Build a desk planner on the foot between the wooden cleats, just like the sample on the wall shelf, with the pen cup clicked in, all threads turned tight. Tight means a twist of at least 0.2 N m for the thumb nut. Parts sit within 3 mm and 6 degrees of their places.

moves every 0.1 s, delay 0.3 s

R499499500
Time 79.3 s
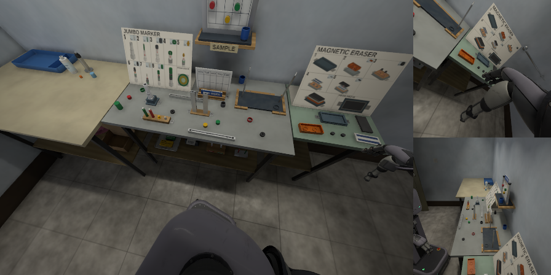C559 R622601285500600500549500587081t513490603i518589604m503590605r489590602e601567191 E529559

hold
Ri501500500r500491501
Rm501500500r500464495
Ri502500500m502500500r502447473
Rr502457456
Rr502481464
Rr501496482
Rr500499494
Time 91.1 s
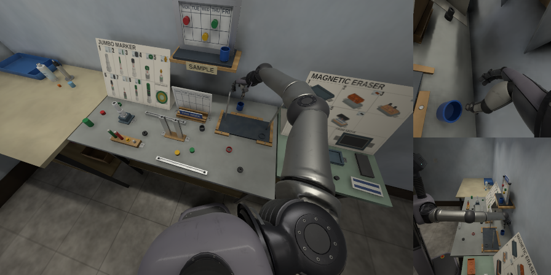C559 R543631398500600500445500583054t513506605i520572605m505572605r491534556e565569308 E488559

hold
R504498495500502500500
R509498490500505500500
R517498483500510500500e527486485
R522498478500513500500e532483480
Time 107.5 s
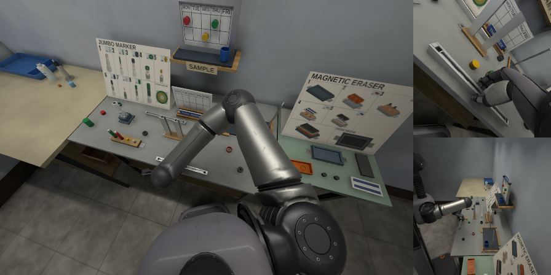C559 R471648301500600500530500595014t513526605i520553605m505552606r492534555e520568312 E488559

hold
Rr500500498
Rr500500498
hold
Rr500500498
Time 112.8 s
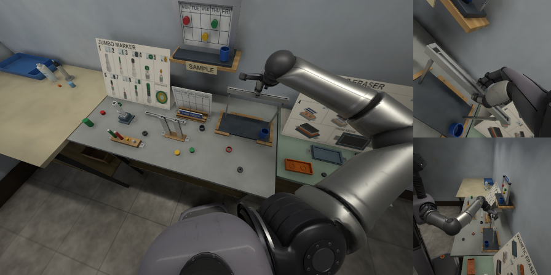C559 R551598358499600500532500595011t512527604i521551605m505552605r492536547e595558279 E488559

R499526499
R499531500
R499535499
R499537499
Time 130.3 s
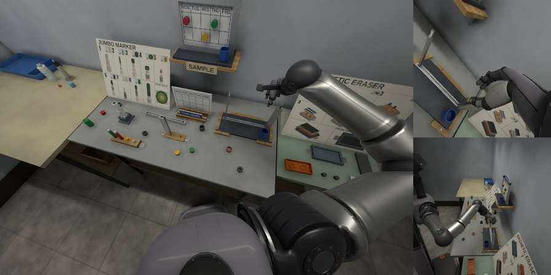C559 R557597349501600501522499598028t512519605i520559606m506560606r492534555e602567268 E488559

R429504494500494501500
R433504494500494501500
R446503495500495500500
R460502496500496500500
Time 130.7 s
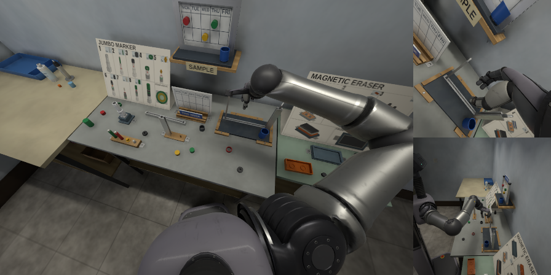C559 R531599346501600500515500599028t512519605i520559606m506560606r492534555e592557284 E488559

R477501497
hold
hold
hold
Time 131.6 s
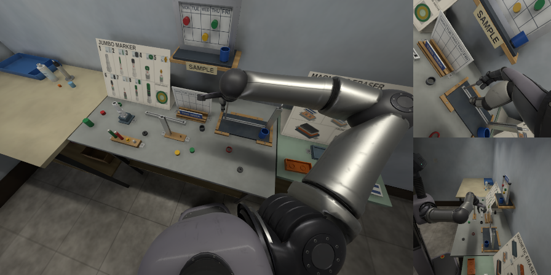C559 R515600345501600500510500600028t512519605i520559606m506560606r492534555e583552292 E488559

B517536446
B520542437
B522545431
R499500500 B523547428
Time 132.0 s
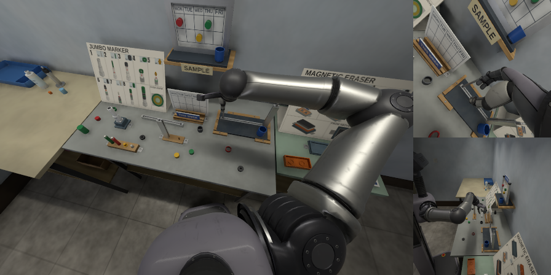C559 R515600345501600500510500600028t512519605i520559606m506560606r492534555e582552292 E488559

B523546429
B522544433
B519539440
B515532450
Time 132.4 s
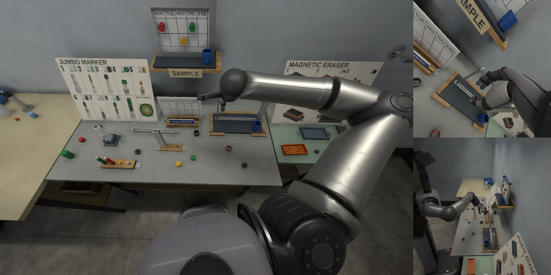C559 R515600345500600500510500600028t512519605i520559606m506560606r492534555e582552291 E488559

B511524463
B507515477
hold
hold
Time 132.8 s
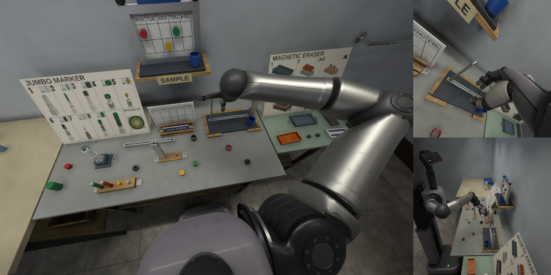C559 R516600345501600500510500600028t512519605i520559606m506560606r492534555e584552292 E488559

hold
hold
hold
hold
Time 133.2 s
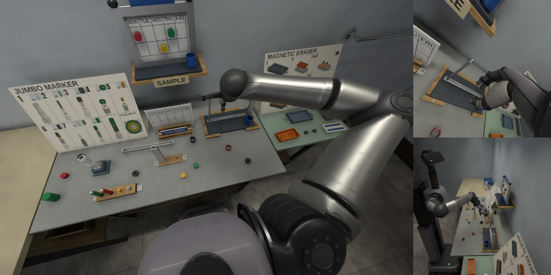C559 R515600345500600500510500600028t512519605i520559606m506560606r492534555e583552292 E488559

hold
R498499499
R492500496500499500500
R484501493500498500500
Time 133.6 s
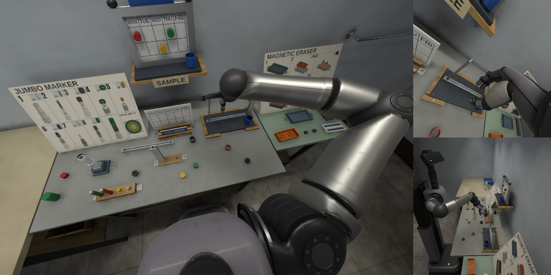C559 R515600345501600500510500600028t512519605i520559606m506560606r492534555e583552292 E488559

R469503487500497500500
R457504481500495500500
R447505475500494500500e464489522
R442505472500494500500e457491524
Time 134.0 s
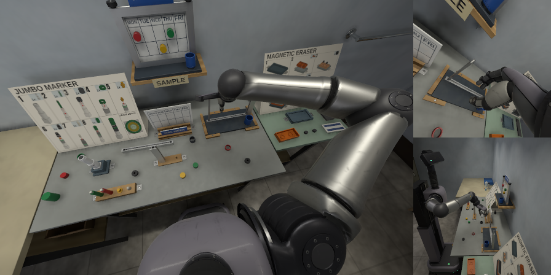C559 R512600344500600500508500600028t512519605i520559606m506560606r492534555e580550294 E488559

R442504469500495500500
R443504467500495500500
R444503465500494500500
R445503463500492500500e450492513
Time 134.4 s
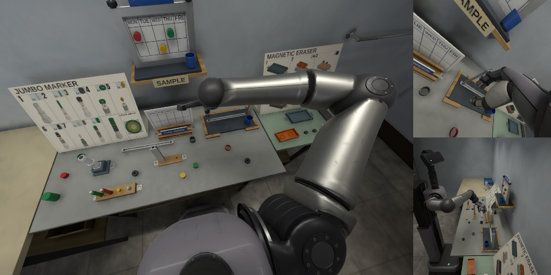C559 R495602336501600500502500600028t512519605i520559606m506560606r492534555e567547302 E488559

R446503461500490501500e450495510
R447503460500489501500e451497508
R449503461499489501500e451498505
R452503463499489500500e452499502
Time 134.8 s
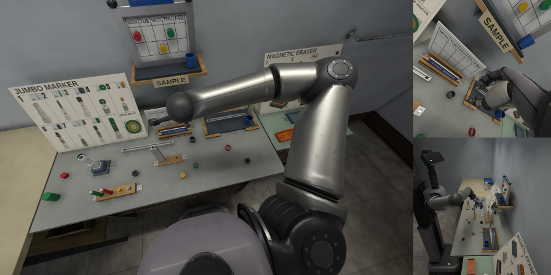C559 R477603325501600501495499600028t512519605i520559606m506560606r492534555e550543307 E488559

R461503470500491500500
R471502478500494500500
R484501487500496501500
hold
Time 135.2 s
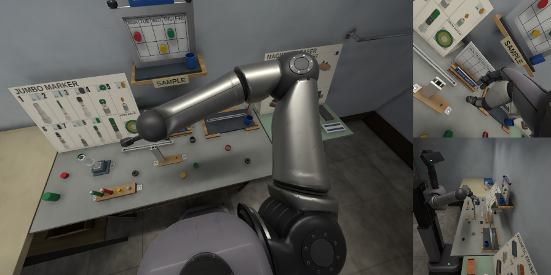C559 R461605313501600500482500598028t512519605i520559606m506560606r492534555e535543308 E488559

R498500497
hold
hold
hold
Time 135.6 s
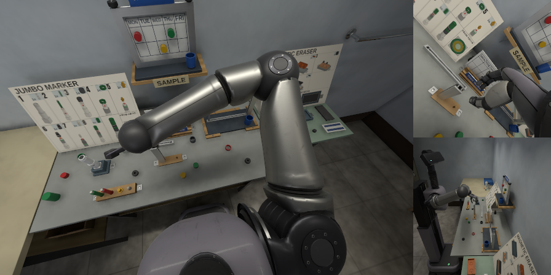C559 R455605308500600500478500598028t512519605i520559606m506560606r492534555e531543308 E488559

hold
hold
R501500500
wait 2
R500499500
hold
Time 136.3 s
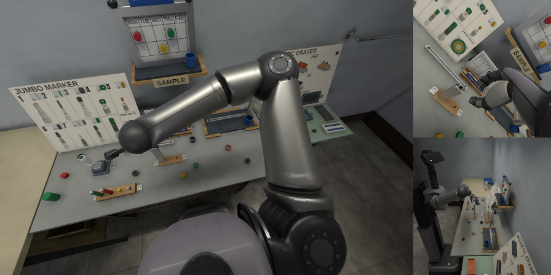C559 R455605308500600500478500598028t512519605i520559606m506560606r492534555e531543308 E488559

hold
R496504499
R492510498
R488518497
R485523496t500502500i500498500m500499500
R486524496t501506499i500496499m500497499r500500499e481514502
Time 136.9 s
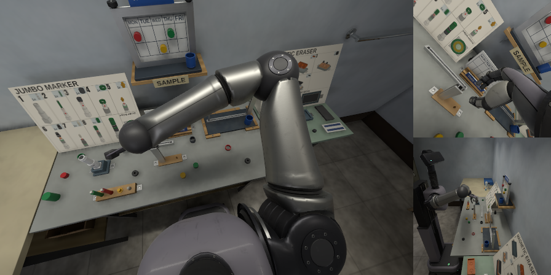C559 R454606308500600500478500598028t512519605i520559606m506560606r492534555e530543308 E488559

R489523497t500505500i500495500m500496500r500500501e484514502
R493518498t500505500i500494500m500495500e489512502
R496513499t500504500i500495500m500495500r500500501
R498508498t500505500i500494500m500495500
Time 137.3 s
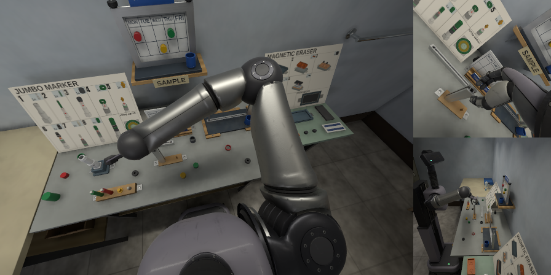C559 R450614307500600500478500598020t513523604i520555605m506557605r492534555e524547308 E488559

Rt500500499i500499500m500495500
Rm500495500
Rt500505499i499496499m500499499r500500499
Rt501510498i499494498m499499498r500500497
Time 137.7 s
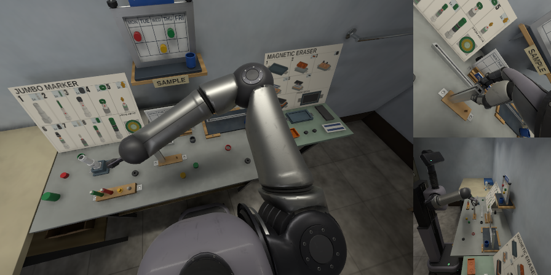C559 R449617307500600500478500598014t513525605i520551606m506552606r492534556e522549309 E488559

Ri499495499m499499499
hold
Rt501507498r500500498
Rm500497499r500500498
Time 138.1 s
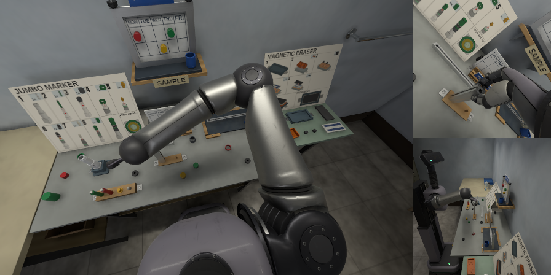C559 R449618307500600500478500598012t512526604i520550606m505552605r492534554e522549309 E488559

R500500500
Rr500500498
hold
R500498499
R500494499i499495498r500501499
R500486499
R499477500
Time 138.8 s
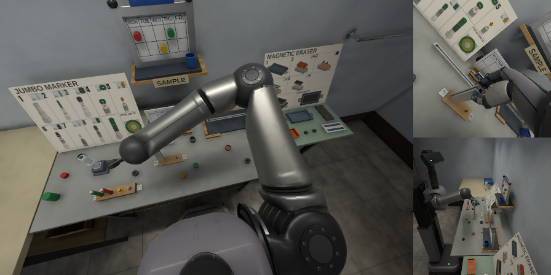C559 R449617307500600500478500598012t512526604i520551606m505552605r492534550e522549309 E488559

R502469502
R507466507e516487498
R516464516e527488499
R526465526e539490500
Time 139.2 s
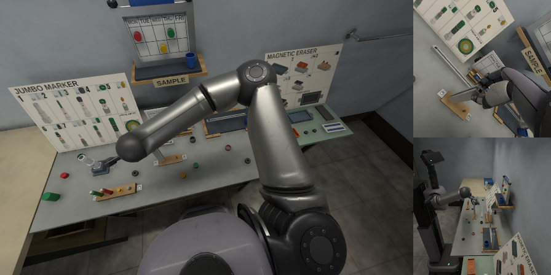C559 R449612307500600500478500598012t512526604i520551606m505552605r492535549e524546308 E488559

R534465535e548491498
R539466539e552493496
R541466541e552496494
R542466542e549498492
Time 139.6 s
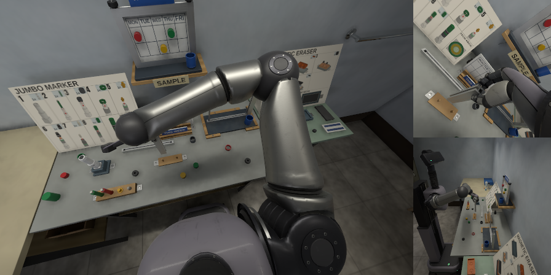C559 R456600315500600500478500598012t512526604i520551606m505552605r492535549e535542308 E488559

R542466543e546500491
R543466543e542501489
R543466542e537502489
R542466542e532502489
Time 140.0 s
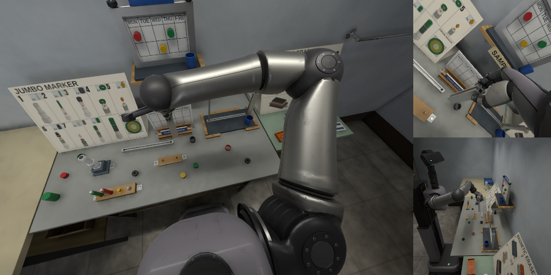C559 R468590327500600500478500597012t512526604i520551606m505552605r492535549e548541306 E488559

R542465542e527503490
R542466542
R541467542
R540467540
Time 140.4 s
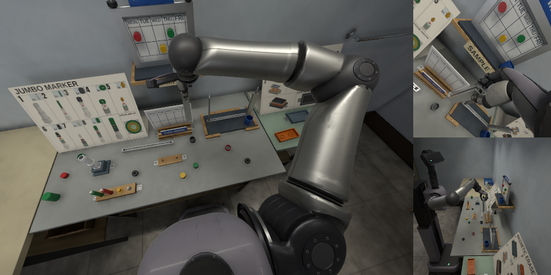C559 R484578343500600500478500598012t512526604i520551606m505552605r492535549e563542302 E488559

R535471535
R527477527
R517485517
hold
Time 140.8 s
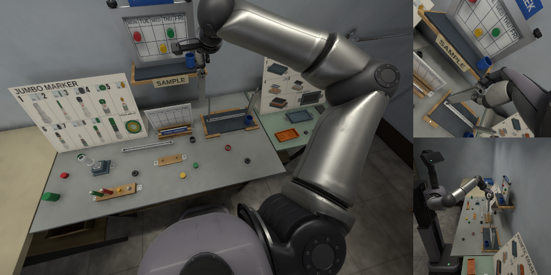C559 R498567357500600500478500597012t512526604i520551606m505552605r492535549e568542299 E488559

hold
R500498500
hold
hold
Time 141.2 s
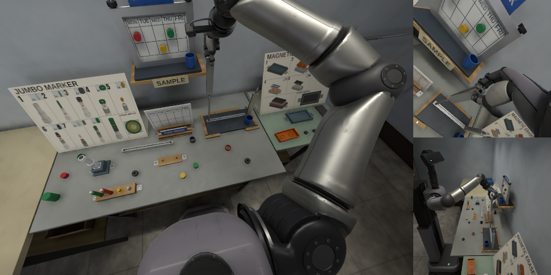C559 R502564361500600500478500597012t512526604i520551606m505552605r492535549e569541299 E488559

hold
hold
hold
R498499498
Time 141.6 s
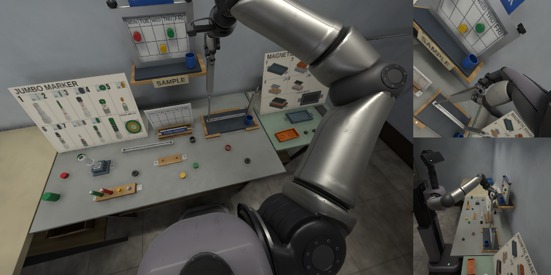C559 R503564362500600500478500598012t512526604i520551606m505552605r492535549e569541299 E488559

hold
hold
hold
R498499499500501500500
R498501499
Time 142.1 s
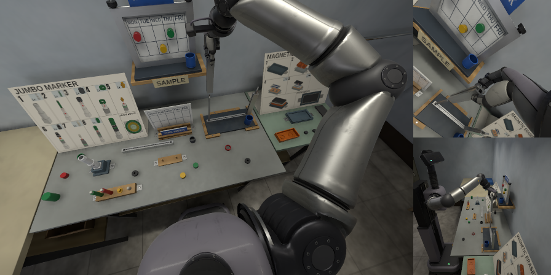C559 R503564361500600500478500598012t512526604i520551606m505552605r492535549e569541299 E488559

R498503499500502499500
R498505499500502499500
R498508499e500505502
R499511499e502507502
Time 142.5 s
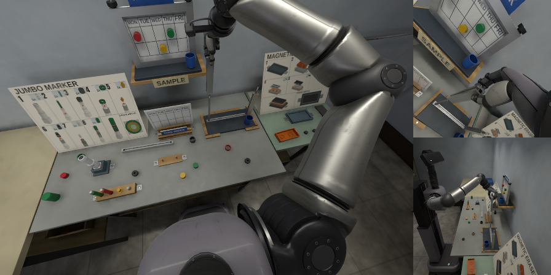C559 R502564361500600500479500598012t512526604i520551606m505552605r492535549e568541299 E488559

R499515499e504508502
R499517498e504507502
R499517498e504507501
R499518498e504507501
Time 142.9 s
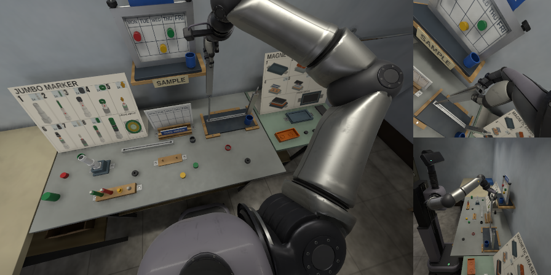C559 R502567361501600500480500598012t512526604i520551606m505552605r492535549e569543299 E488559

R499522499e505509501
R499527499e505510502
R499533499e505512502
R499537499e505513502
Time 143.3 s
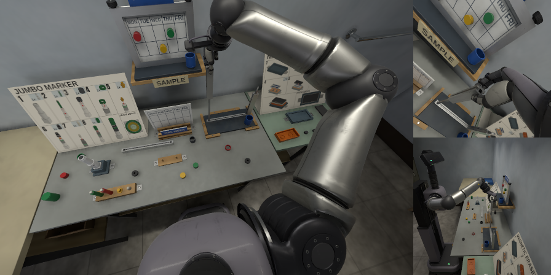C559 R502573361501600500480501598012t512526604i520551606m505552605r492535549e570545300 E488559

R499539499e504514503
R499540499e504515503
R499539499e504515503
R499539499
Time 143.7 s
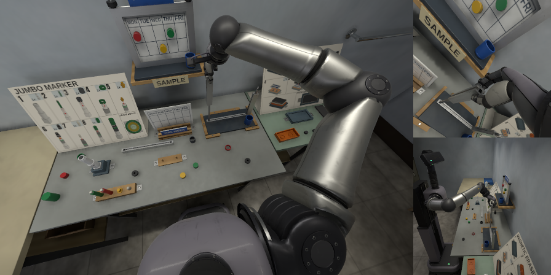C559 R502585361501600500480500598012t512526604i520551606m505552605r492535549e572549300 E488559

R499540499
R499538498
R499534498
R499527498
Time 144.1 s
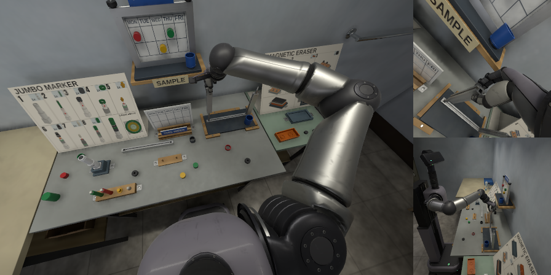C559 R502598361501600500480500598012t512526604i520551606m505552605r492535549e573554301 E488559

R499519499
R499512499
hold
hold
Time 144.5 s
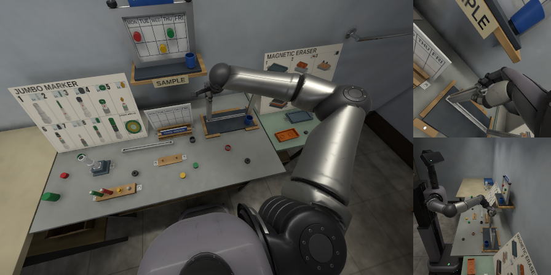C559 R502609361501600500480500598012t512526604i520551606m505552605r492535549e573557302 E488559

hold
Rt501505499i500496499
Rt500502500i500499500m500499500
Rt500499500i500501500m500501500
Rt500498500i500502500m500502500
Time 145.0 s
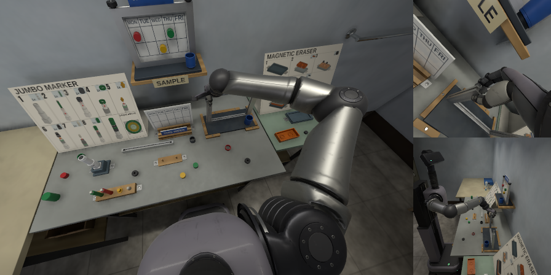C559 R502612361500600500480500598015t512525605i520552606m505552605r492535549e573558302 E488559

Rt500497500i500503500m500504500
Rt500496500i500504500m500505500
Rt501496500i500506500m500505500r500499503
Rr500499504
Rr500499505
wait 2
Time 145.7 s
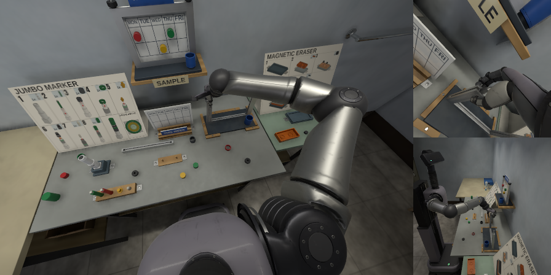C559 R502612361501600500480500598024t512521605i520557606m505558605r492534551e573558302 E488559

hold
R499499499
R499495499
R499490499r500500501
R499482499e500496499
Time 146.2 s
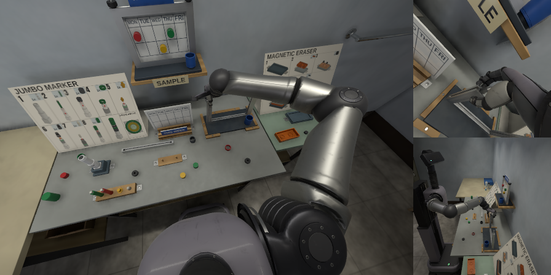C559 R502612361501600500480500598026t512520605i520559606m505559605r492534555e573558302 E488559

R499474499e499494499
R498470498
R494469497t500504500i500496500m500496500
R484476493t500504499i500496499m500498499r500500499
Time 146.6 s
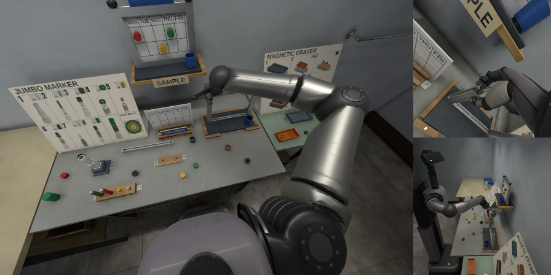C559 R502608361501600500480500598026t512520605i520559606m505559605r492534556e573557302 E488559

R472486488t500503500m500497500r499500500
R459499484t500503499i500497499m500498499r500500499e475495512
R449508482500499500500t500501500i500499500m500499500r500500501e466498516
R443514483t500502500i500499500m500499500r500500499e457500518
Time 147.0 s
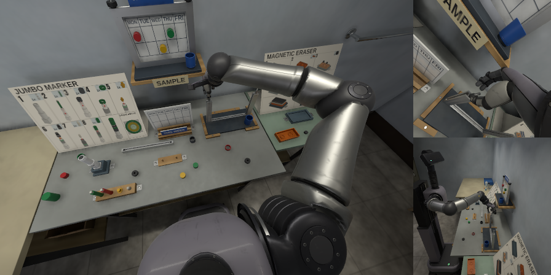C559 R498599360500600500480500598019t513523604i520555605m505556605r492534555e570553303 E488559

R440514485t500499501i500501501r500500501e453501517
R441514486500499501500t500502500i500499500m500499500r500500499
R445512488t500499500i500501500m500500501r500500501
R456509490
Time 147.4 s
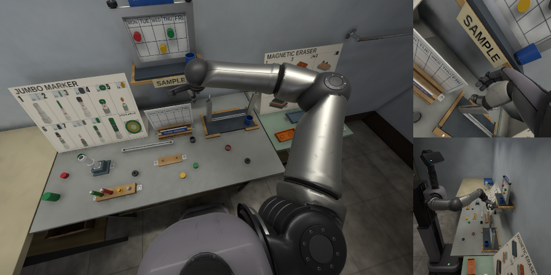C559 R481602355501600500480501598017t513525604i520554605m505555605r492534555e558552308 E488559

R469507493501499500500i500501500
R482503495m500500499
Rm500500499
hold
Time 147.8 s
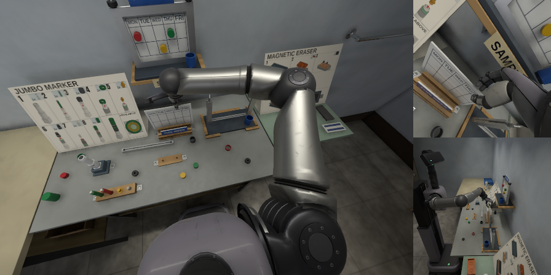C559 R465606351500600500479500598018t513524604i520555605m505555606r492534556e544553311 E488559

Rr500500499
hold
hold
R496502503
R492505506
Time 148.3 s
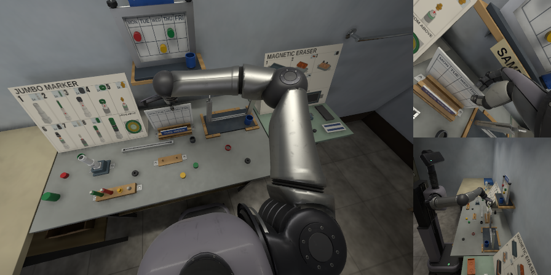C559 R463606351500600500478500598018t513524604i520555605m505555605r492534555e542553311 E488559

R488509510
R485513512t500502500i500498500m500498500e484511503
R487516510t500504499e485512503
R490517506t500502500i500497500m500498500e489513503
R494514502t500503500i500495500m500496500
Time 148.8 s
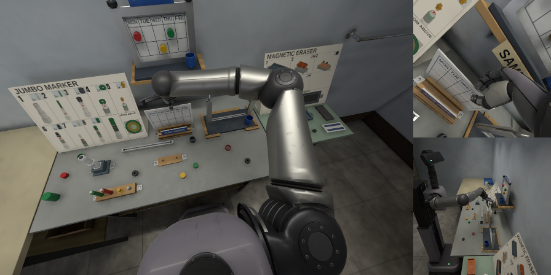C559 R461608353500600500478500598018t513524604i520555605m505555605r492534555e540553312 E488559

R497511499m500496500
Rt500503500i500495500m500496500
R499503498t500503500i500495500m500495500
Rt500503500i500495500
